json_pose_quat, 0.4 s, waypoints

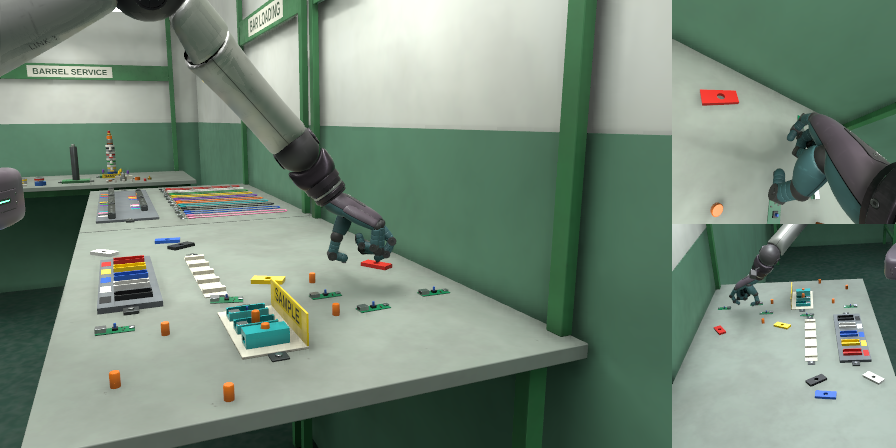R 639 335 44, -1 0 -100, 99 13 -1, 29, tips 16 16 107, 16 78 108, 6 43 74, -10 40 66, -22 39 59. Base. Camera 644 -627 302, -5 98 -19, 100 5 -1
{"arm": {"position": [0.639, 0.335, 0.044], "rotation": [0.005, -0.658, -0.753, 0.003], "gripper": 0.029, "thumb": [0.016, 0.016, 0.107], "index": [0.016, 0.078, 0.108], "middle": [0.006, 0.043, 0.074], "ring": [-0.010, 0.040, 0.066], "little": [-0.022, 0.039, 0.059]}, "base": [0.000, 0.000, 0.000]}

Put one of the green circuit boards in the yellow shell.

{"arm": {"position": [0.750, 0.306, 0.031], "rotation": [0.002, -0.543, -0.840, 0.000], "gripper": 0.030, "index": [0.016, 0.078, 0.107], "ring": [-0.010, 0.041, 0.066], "little": [-0.021, 0.040, 0.059]}}
